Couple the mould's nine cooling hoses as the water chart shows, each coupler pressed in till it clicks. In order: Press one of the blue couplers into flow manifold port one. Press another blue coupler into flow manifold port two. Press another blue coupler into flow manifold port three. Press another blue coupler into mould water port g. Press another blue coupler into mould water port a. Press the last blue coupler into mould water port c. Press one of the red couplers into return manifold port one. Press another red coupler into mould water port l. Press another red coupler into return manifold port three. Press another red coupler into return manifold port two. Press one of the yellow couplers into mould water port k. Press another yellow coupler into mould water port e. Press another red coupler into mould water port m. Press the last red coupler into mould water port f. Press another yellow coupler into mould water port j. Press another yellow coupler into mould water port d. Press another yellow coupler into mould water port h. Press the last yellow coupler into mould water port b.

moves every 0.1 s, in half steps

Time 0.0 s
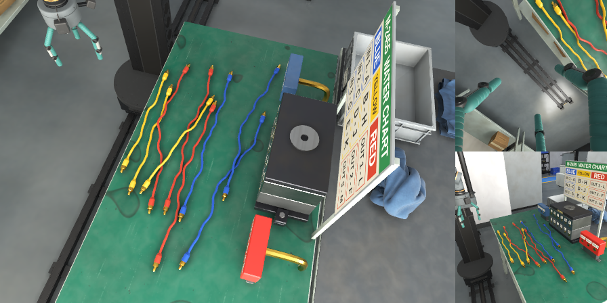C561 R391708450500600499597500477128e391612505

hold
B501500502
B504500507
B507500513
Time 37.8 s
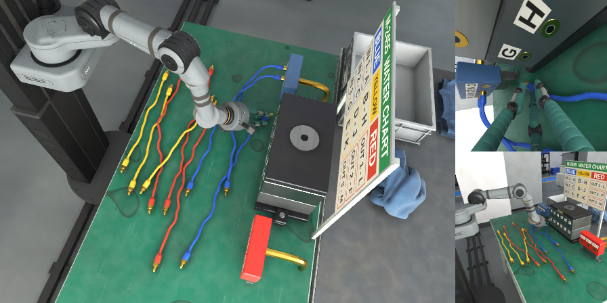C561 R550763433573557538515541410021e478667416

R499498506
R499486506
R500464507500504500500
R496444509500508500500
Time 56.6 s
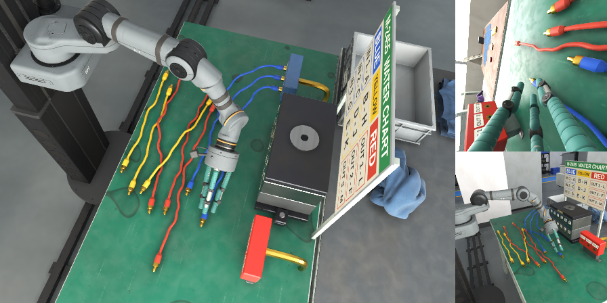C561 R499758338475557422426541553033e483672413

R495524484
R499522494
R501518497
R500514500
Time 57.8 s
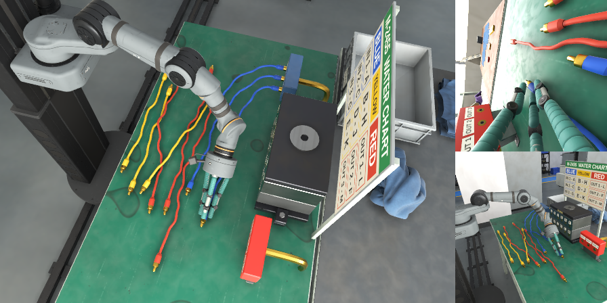C561 R498763336475557422426541553021e482677412

hold
hold
hold
hold
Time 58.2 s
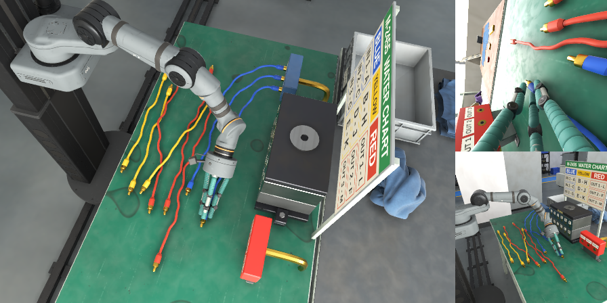C561 R498763336475557422426541553021e482677411

hold
hold
hold
hold
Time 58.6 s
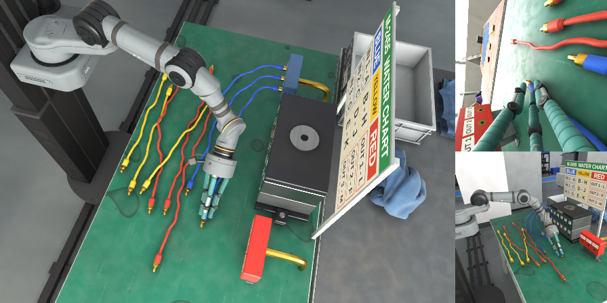C561 R499763336475557422426541553021e482677411

hold
R501498497
R500486500
R501464506500496500500
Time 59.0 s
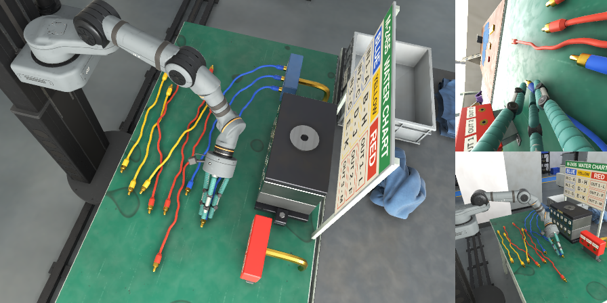C561 R499761336476557422426542553021e482675411

R502446518500492500500
R505438535500484500500
R506442548499476503500
R508456561499470503500
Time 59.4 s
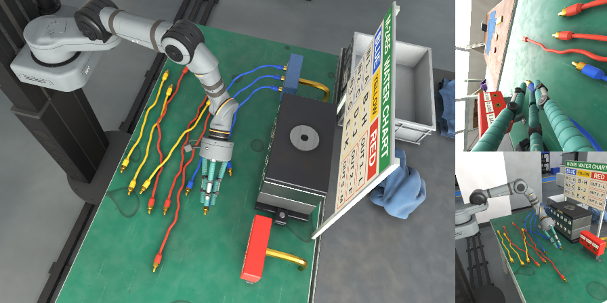C561 R500749344489557419419542540021e481659417

R508472568498468501500
R509480575498464501500
R508484577501462502500
R510486576501462502500
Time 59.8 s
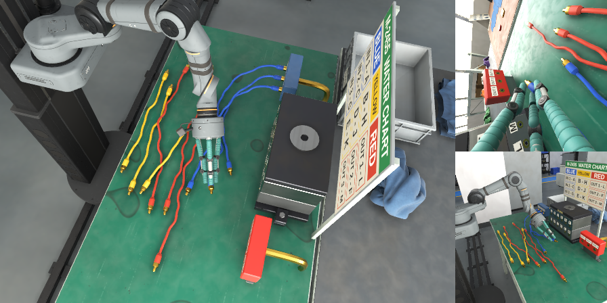C561 R502745360512557419410541516021e478648427

R510488576501462502500
R512488575500462500500
R512488575500462500500
R518492574500462500500
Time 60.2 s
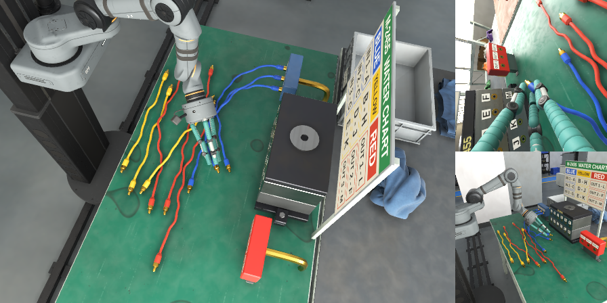C561 R505742377534557426410541490021e475642434

R524496572500462500500
R531502572500460500500
R537506571500460500500
R542508571500460500500
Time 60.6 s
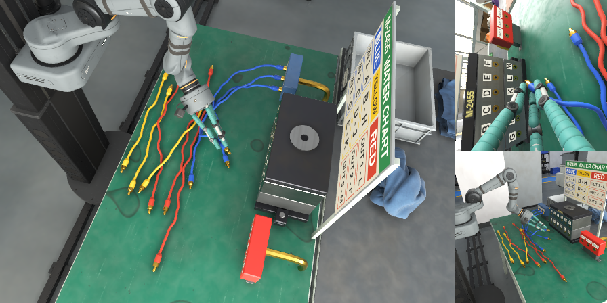C561 R512742393554557438416541464021e474641437

R544510569500460500500
R545510571500460500500
R545510568500460500500
R545510568501460502500
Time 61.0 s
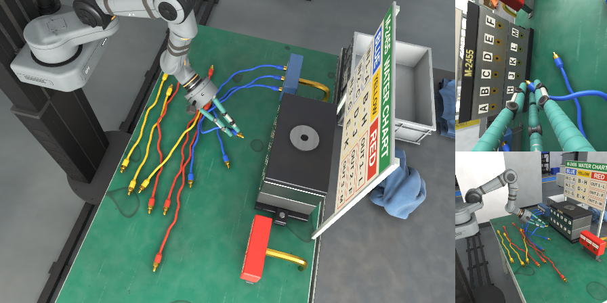C561 R522745408570557457430541441021e476644438

R545510568503460501500
R545510564502462499500
R545510557500466500500
R545512542500474500500
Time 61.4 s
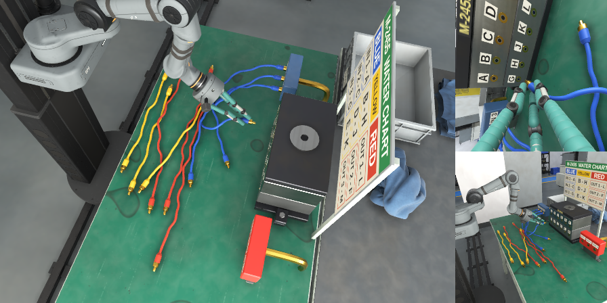C561 R531747421579557476448541425021e478646437

R546514525500482500500
R545514507
R539514494
R529510494
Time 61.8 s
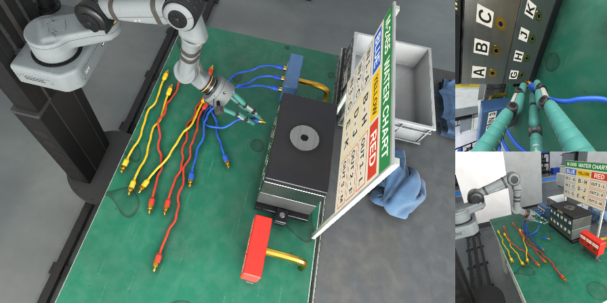C561 R540750423580557481452541422021e481649437

R519506493
R510502496
R502500499
hold
